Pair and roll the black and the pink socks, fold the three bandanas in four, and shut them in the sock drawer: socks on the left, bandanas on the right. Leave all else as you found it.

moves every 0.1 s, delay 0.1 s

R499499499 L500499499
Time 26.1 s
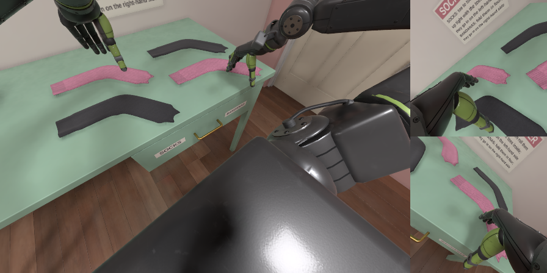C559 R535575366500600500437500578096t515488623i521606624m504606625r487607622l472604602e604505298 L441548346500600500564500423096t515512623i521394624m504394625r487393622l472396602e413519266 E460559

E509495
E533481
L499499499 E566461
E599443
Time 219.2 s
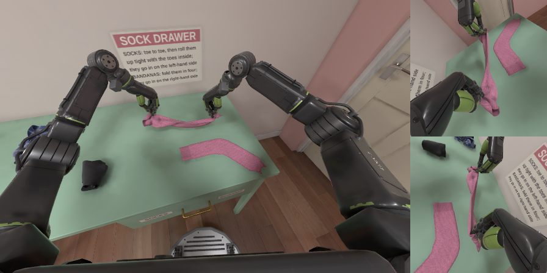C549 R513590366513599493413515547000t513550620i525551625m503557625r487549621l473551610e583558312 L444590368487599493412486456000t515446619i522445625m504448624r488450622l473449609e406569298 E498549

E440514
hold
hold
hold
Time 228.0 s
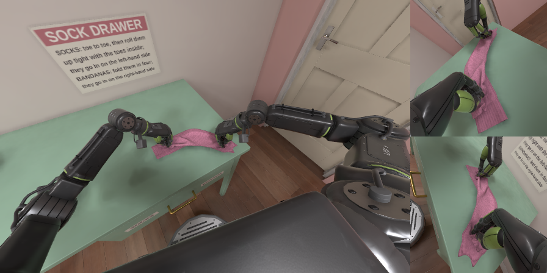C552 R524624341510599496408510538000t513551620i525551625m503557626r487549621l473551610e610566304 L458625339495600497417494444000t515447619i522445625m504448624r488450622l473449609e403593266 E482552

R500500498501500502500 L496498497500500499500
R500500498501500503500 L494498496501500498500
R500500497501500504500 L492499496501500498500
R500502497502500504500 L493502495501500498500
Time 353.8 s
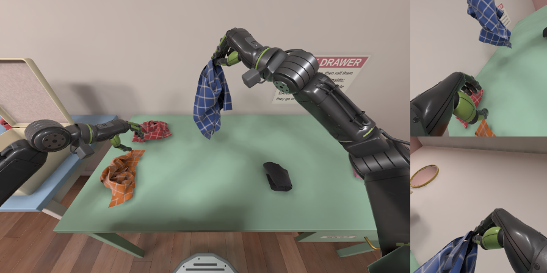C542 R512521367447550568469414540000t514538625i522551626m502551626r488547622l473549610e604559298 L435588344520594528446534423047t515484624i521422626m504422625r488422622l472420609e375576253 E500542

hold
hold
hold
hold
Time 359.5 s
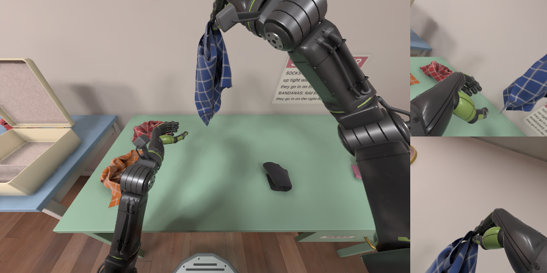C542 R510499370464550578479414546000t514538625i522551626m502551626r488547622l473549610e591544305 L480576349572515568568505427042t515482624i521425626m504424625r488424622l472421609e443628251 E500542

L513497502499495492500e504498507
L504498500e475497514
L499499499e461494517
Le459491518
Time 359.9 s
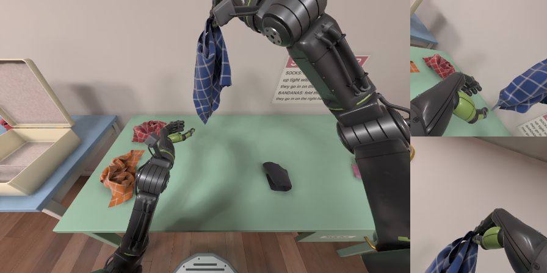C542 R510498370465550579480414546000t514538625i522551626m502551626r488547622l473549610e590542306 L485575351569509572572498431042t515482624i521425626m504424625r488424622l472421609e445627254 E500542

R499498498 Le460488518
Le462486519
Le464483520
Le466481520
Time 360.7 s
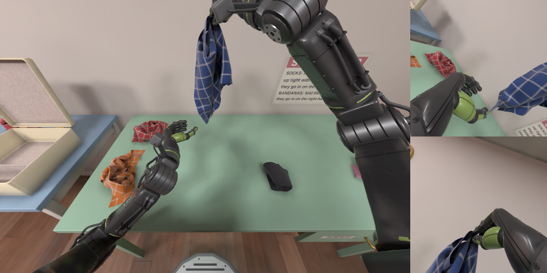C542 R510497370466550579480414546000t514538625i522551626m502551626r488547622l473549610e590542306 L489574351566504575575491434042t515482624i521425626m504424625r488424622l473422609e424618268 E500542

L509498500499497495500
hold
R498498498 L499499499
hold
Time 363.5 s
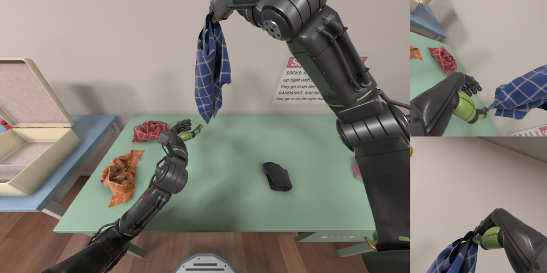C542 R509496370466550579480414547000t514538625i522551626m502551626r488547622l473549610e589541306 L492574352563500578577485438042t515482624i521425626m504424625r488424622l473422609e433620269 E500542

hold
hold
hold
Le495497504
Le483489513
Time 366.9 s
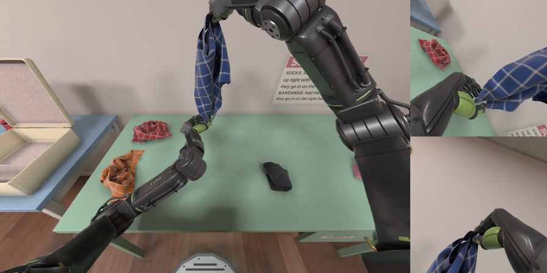C542 R509496370467550580481414547000t514538625i522551626m502551626r488547622l473549610e588541306 L504573361563500577576485437020t515471625i521436625m504435625r488435622l473433609e434610285 E500542

Lt501492498i500503499m500501499
Lt500499501i500503501m500504501r500504500l500504500
Lt500498499i500501500m500501500
Lt501488496i499506498m500503499
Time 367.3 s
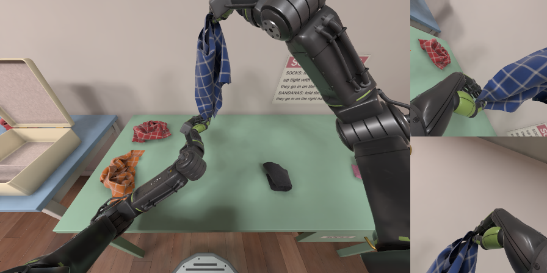C542 R509496370467550580481414547000t514538625i522551626m502551626r488547622l473549610e588541306 L504573361563500577576485437011t516465624i521439625m504438625r488438622l472436609e434610285 E500542

Lt500497499i500503499m500501499
Lt501489497i500507498m500504499
Lt501486494i500509497m500505498r500505500l500505500
Lt502482492i499510496m500506498
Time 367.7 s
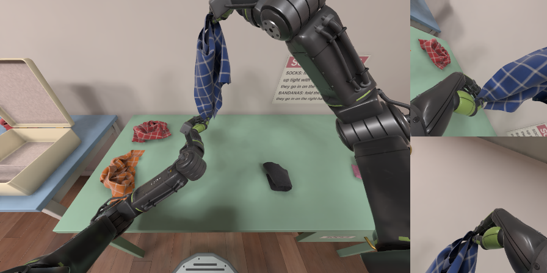C542 R509496370467550580481414547000t514538625i522551626m502551626r488547622l473549610e588541306 L504573361563500577576485437001t516458622i521443624m504441624r488440622l472438609e434610285 E500542

Lt503478489i499514495m500506498
Lt504478489i499515494
Li499516494m500505499r500502500l500502500
Lt504479489i499517493
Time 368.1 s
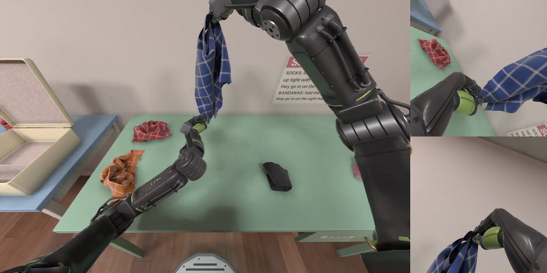C542 R509496370467550580481414547000t514538625i522551626m502551626r488547622l473549610e588541306 L504573361563500577576485437000t515454621i521443625m504445623r488445622l472443609e434610285 E500542

Lt504479489m501506498r500502500l500502500
Lt505478489i499518493r500502500l500502500
hold
hold
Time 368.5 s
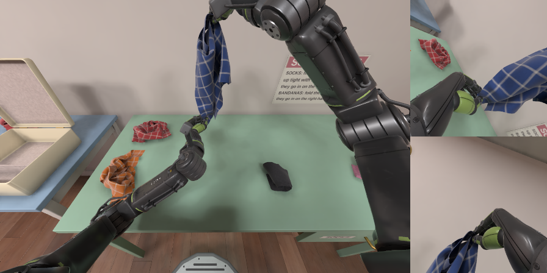C542 R509496370467550580481414547000t514538625i522551626m502551626r488547622l473549610e588541306 L504573361563500577576485437000t515453621i522443625m505445624r488447622l472446610e434610285 E500542

Lt504478488i498518492m500507497r500501500l500501500
Lr500501500
hold
hold
hold
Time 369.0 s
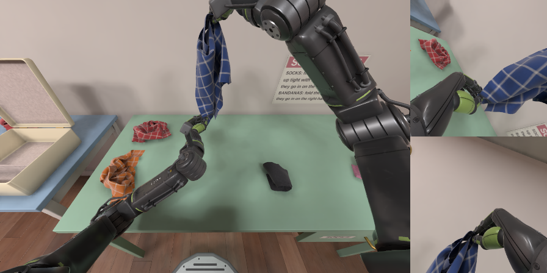C542 R509496370467550580481414547000t514538625i522551626m502551626r488547622l473549610e588541306 L504573361563500577576485437000t515452621i524445625m504445624r488449622l472447610e434610285 E500542

hold
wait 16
R502500499 L497494499501501502500
R504503499500499500500 L492489499502501506500
R507506500500498500500 L486482500504501511500
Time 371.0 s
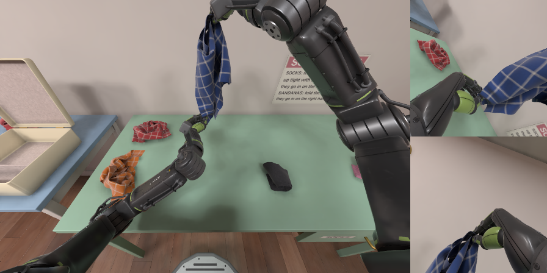C542 R510496370467550580481414547000t515539625i522551626m502551626r488547622l473549610e589541306 L503572361564501577576488437000t515452621i524445625m504445624r488449622l472447610e433610285 E500542

R509507500500498499500 L482477500505502514500
R511508501499498499500 L481474499506503515500e471479511
R510509500499498500500 L480474499506502516500m500508497e470476510
R510509500499498500500 L480474500506502516500e471476508
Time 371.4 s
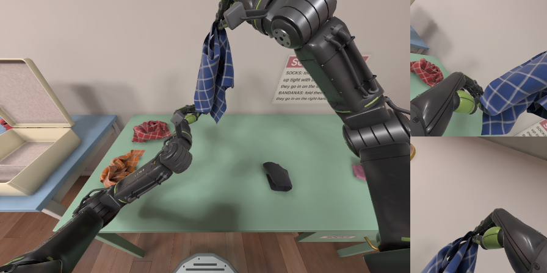C542 R514500370465551578479414547000t515539625i522551626m502551626r488547622l473549610e593544304 L495563361565508575575509434000t515452621i524445625m504445624r488449622l472447610e424603289 E500542

R510509500499498499500 L481473500506503516500l500501500e471476505
R510509501499498499500 L482473500506502516500i496517493r500501500e473475504
R509509500500497500500 L483472499506502516500e475473504
R509511500500497500500 L485472499506502516500e476472503
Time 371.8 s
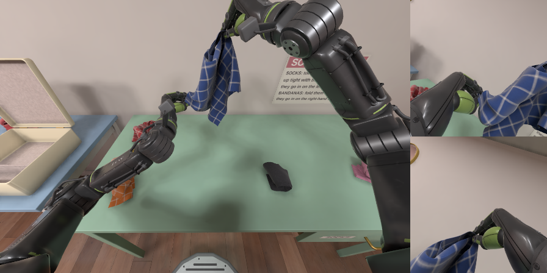C542 R519505371463553576477415547000t515539625i522551626m502551626r488547622l473549610e598547302 L487552362565518574568532434000t514452620i523445625m503445624r488449622l472448610e412593291 E500542

R509512499499498500500 L486470499506502516500t505478488i497518492
R507512498499498499500 L488469499506502516500
R507513499499497499500 L490469499506503516500
R506514499499497500500 L491468499506503516500
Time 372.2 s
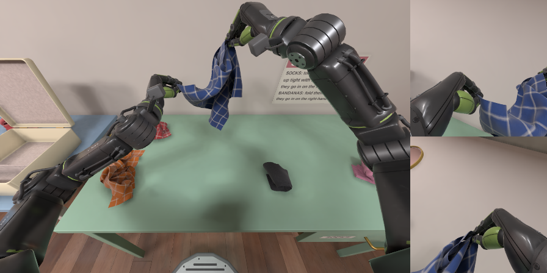C542 R522511371460554574474416547000t515539625i522551626m502550626r488547622l473549610e603551299 L481540362562526574554553435000t512451620i518445625m503445625r488450622l472448609e402580293 E500542

R506513498499497500500 L491468500506502515500m501508496e485468500
R505514498 L492468499506502515500
R506514498499498499500 L492468498506502516500
R504513498499497499500 L493467499506502516500
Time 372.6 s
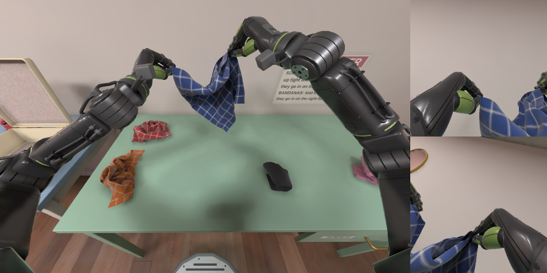C542 R525517371457555572472416547000t515539625i522551626m502550626r488547622l473549610e607555295 L478526362557534575537570439000t511451620i517445625m503445625r488450622l472448609e396567293 E500542

R503513498499497500500 L494467500506502516500
R500512497499497500500 L497467500506503516500
R497510496500497499500 L500465500506503516500
R493509496499497499500 L504462500506502516500e502466502
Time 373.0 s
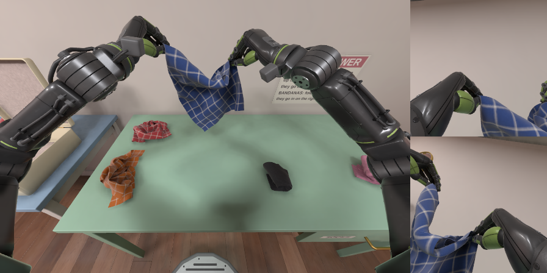C542 R525523370455556569469417547000t515539625i522551626m502550626r488547622l473549610e609558293 L475512363551541576516582445000t511451620i517445625m503445625r488450622l472448609e392555292 E500542

R491509496499497499500 L508461501506502516500
R489508495499496499500 L510461502506502516500
R488508495499496499500 L511462502506502515500
R488507495499497499500 L511463501506502514500
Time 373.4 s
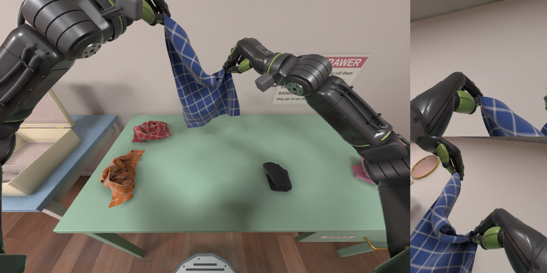C542 R521528369452558566466418546000t515539625i522551626m502550626r488547622l473549610e609559293 L479496365543545578494588452000t511451620i517445625m503445625r488450622l472448609e395540294 E500542

R490505495499497500500 L510467500505502512500
R494503495499498500500t503528487i498486493m503494496r499503500l499504500 L507476499503501507500
R498501496499498499500t501513495i499496497m502499498r499506500l499505500 L504485499
R499500497t500493499i499506499m502511500r500514500l499514501 L503489499
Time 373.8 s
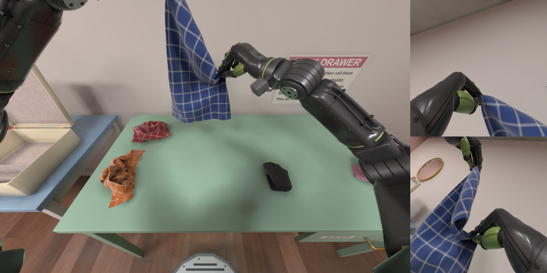C542 R517530367450559563463419546000t515539625i522552626m503551626r488548622l473550610e608560294 L482485365538547580480588458000t511451620i517445625m503445625r488450622l472448609e400529295 E500542

R500499498t500498499i499504499m501505499r500507500l500506500 L503488499
R500500497500499500500t500485499i499515499m501516499r501512500l499515500 L504489499e505491500
R500500496499498499500t500494500i500509500m500505500r500505500l501505499 L504489499
Rt500487500i500514500m500512500r500514500l499512499 L504488498
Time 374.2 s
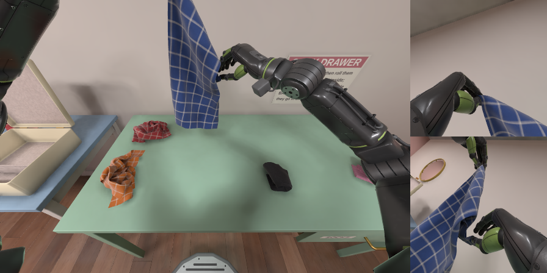C542 R517531366449560562462420546009t515535624i521558625m504560625r487558622l472560610e608560293 L484481366538547580480588458000t511451620i517445625m503445625r488450622l472448609e403526296 E500542

R500499497t500495501i500506501m500504501r500508500l501506499 L504489498
R500500497500499500500t500489500i500511500m500511500r500512500l501511500 L503489499
R500500497499498500500t500495500i500504500m500504500r500504500l501506500 L503489499
Rt500492500i500507500m500507500r500507500l500508500 L503491498
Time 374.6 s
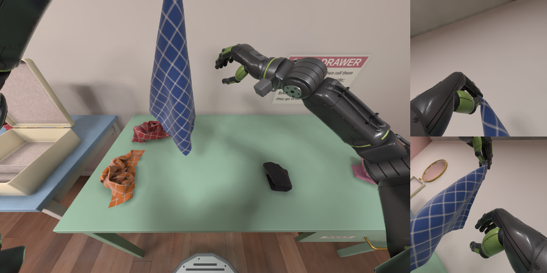C542 R517531365448561561461421546036t515522624i521573625m504573625r488573622l472574609e609559293 L485475366538547580480588458000t511451620i517445625m503445625r488450622l472448609e405523296 E500542

R500499498 L502494498
R500499498500500499500
hold
hold
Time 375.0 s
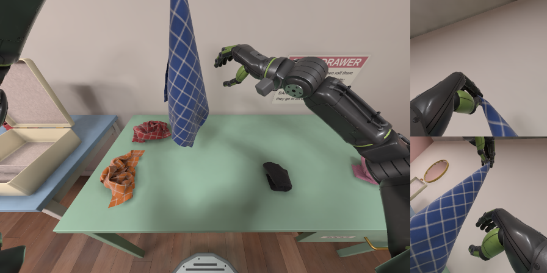C542 R517531365448561560460421546046t515516625i521578625m504577625r488578622l472580609e609559293 L486474366538547580480588458000t511451620i517445625m503445625r488450622l472448609e407521296 E500542

hold
hold
hold
R499499498
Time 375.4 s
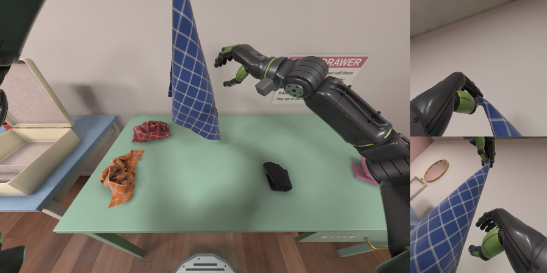C542 R517531365449562560460421546047t515516625i521578625m504577625r488578622l472580609e609558293 L486474366538547580480588458000t511451620i517445625m503445625r488450622l472448609e407521296 E500542

hold
hold
L500498499
hold
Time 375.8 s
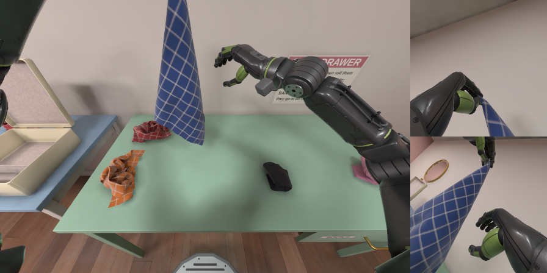C542 R517531365449562560460421546047t515516625i521578625m504577625r488578622l472580609e609559293 L486474366538547580480588458000t511451620i517445625m503445625r488450622l472448609e407521296 E500542

hold
hold
hold
R504501496
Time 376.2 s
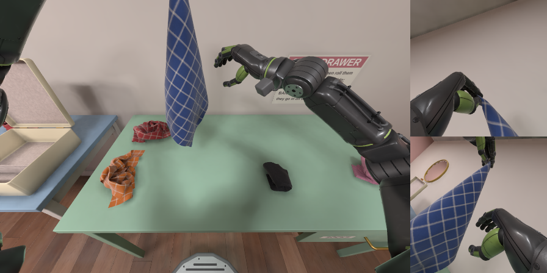C542 R517531365449562560460421546047t515516625i521578625m504577625r488578622l472580609e609559293 L486474366538547580480588458000t511451620i517445625m503445625r488450622l472448609e407521296 E500542

R509504492500499500500
R516509488 L500499498
R522513484500498500500
R524516482500498501500e526502470
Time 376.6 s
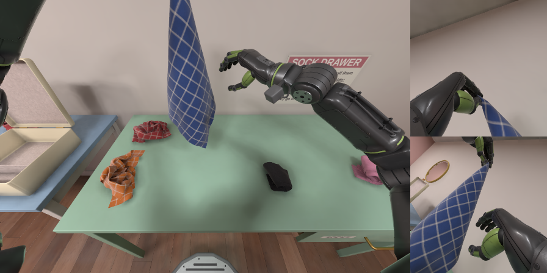C542 R522534361448562559459421546047t515516625i521578625m504577625r488578622l472580609e614560289 L486474366538547580480588458000t511451620i517445625m503445625r488450622l472448609e407521296 E500542

R522518483501498501500t500501500i500499500
R519521483501498501500
R517523484501498501500m500499500r500499500l500499500
R516525485501498502500t500501500i500499500
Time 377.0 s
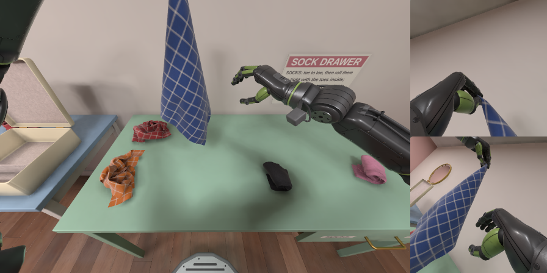C542 R531543354445560559459420544046t515516625i521577625m504577625r488578622l472580609e623561275 L486473366538547580480588458000t511451620i517445625m503445625r488450622l472448609e407521297 E500542

R515524486502498502500t500502500
R511518488t500501500
R506512491500499501500
R502506496500499500500
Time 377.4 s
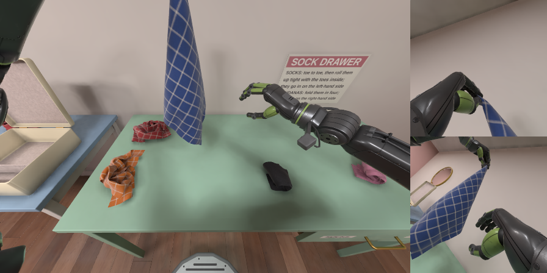C542 R537552349443557559460418541044t515518625i521576625m504577625r488577622l472579609e629562263 L486473366538547580480588458000t511451620i517445625m503445625r488450622l472448609e407521297 E500542

hold
R499499499
hold
hold
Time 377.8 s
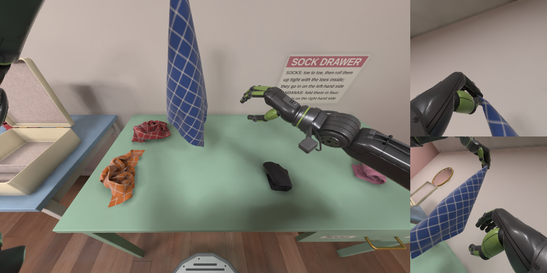C542 R538553349442557558460418541044t515518625i521576625m504576625r488577622l472579609e630561262 L486473366538547580480588458000t511451620i517445625m503445625r488450622l472448609e407521297 E500542

hold
hold
hold
hold
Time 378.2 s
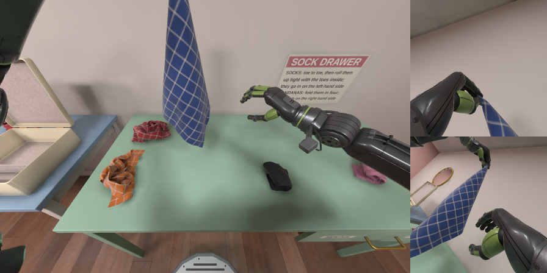C542 R538553349442557558459418541044t515518625i521576625m504576625r488577622l472579609e630561262 L486473366538547580480588458000t511451620i517445625m503445625r488450622l472448609e407521297 E500542

hold
hold
hold
hold
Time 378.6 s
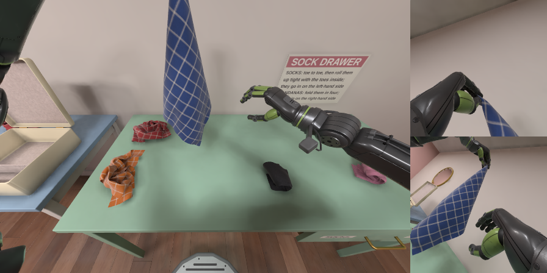C542 R538553349442557558459418541044t515518625i521576625m504576625r488577622l472579609e630561262 L486473366538547580480588458000t511451620i517445625m503445625r488450622l472448609e407521297 E500542

hold
hold
hold
hold
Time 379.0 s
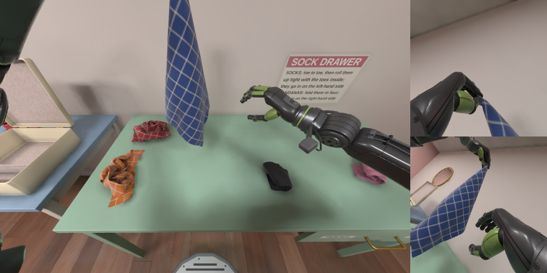C542 R538553349442557558459418541044t515518625i521576625m504576625r488577622l472579609e630561262 L486473366538547580480588458000t511451620i517445625m503445625r488450622l472448609e407521297 E500542

hold
hold
hold
hold
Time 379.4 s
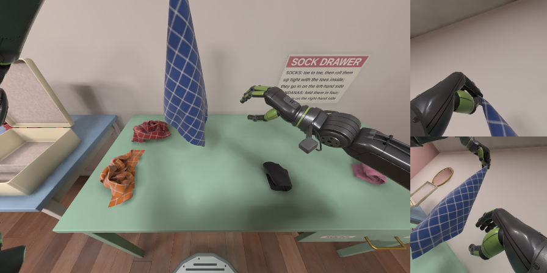C542 R538553349442557558459418541044t515518625i521576625m504576625r488577622l472579609e630561262 L486473366538547580480588458000t511451620i517445625m503445625r488450622l472448609e407521297 E500542

hold
hold
hold
hold
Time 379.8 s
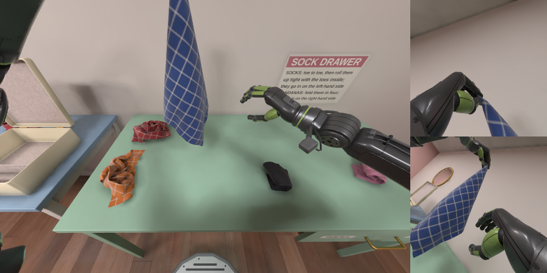C542 R538553349442557558459418541044t515518625i521576625m504576625r488577622l472579609e630561262 L486473366538547580480588458000t511451620i517445625m503445625r488450622l472448609e407521297 E500542

hold
hold
hold
hold
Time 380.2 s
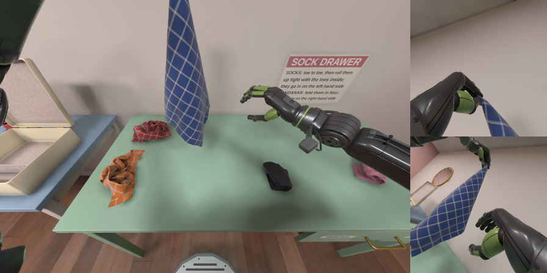C542 R538553349442557558459418541044t515518625i521576625m504576625r488577622l472579609e630561262 L486473366538547580480588458000t511451620i517445625m503445625r488450622l472448609e407521297 E500542

hold
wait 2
L499499497499498500500
L499499496498495500500
L499500495497492501500
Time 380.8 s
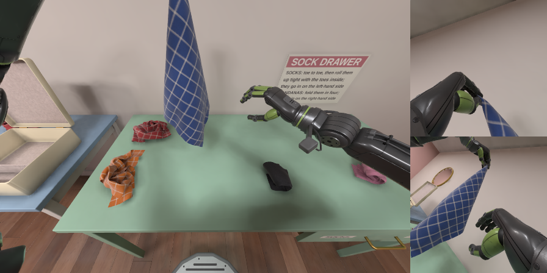C542 R538553349442557558459418541044t515518625i521576625m504576625r488577622l472579609e630561262 L486473366538547580480588457000t511451620i517445625m503445625r488450622l472448609e407520297 E500542

L500501495496490501500
L500500494495488501500
L499500494495487501500
L499499494495487501500t507479489
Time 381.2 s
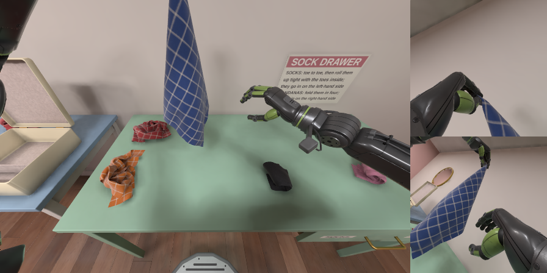C542 R538553349442557558459418541044t515518625i521576625m504576625r488577622l472579609e630561262 L486474364525552582486585449000t511451620i517445625m503445625r488450622l472448609e411516297 E500542

L499500494495488501500e513483497
L499500494495488501500l501501500
L498501495495487501500r500501500
L498501495495487501500
